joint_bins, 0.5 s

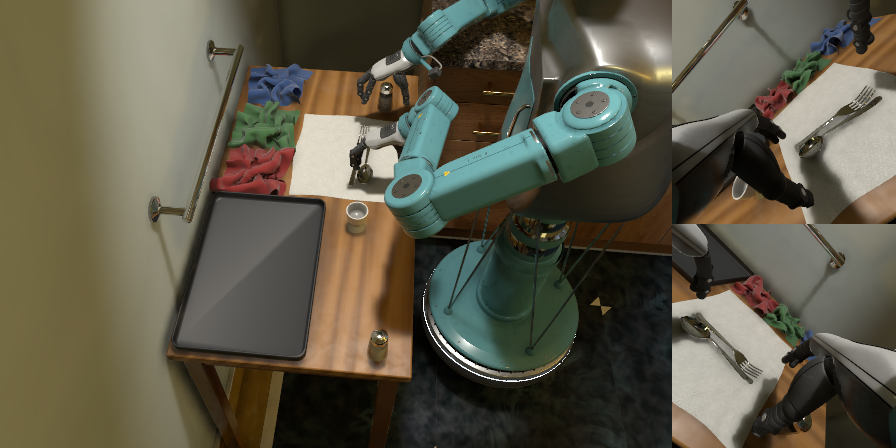R joints 32 43 -52 128 15 -83 57, 423 -168 105, 0 0 -100, 100 8 0, 90, tips 16 -7 124, 21 97 127, 4 100 125. L joints 66 19 -97 114 20 -95 102, 407 27 82, 0 0 -100, -100 -8 0, 85, tips 16 2 124, 21 -97 126, 4 -99 125. Torso joints 305. Base. Camera 343 957 1107, 10 -58 -81, -98 -18 0

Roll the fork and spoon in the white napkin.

117 129 123 129 115 134 133 178 128 136 128 128 119 128 128 122 128 121 129 123 132 119 124 135 174 127 122 128 128 133 128 128 135 128 128 128 128 128
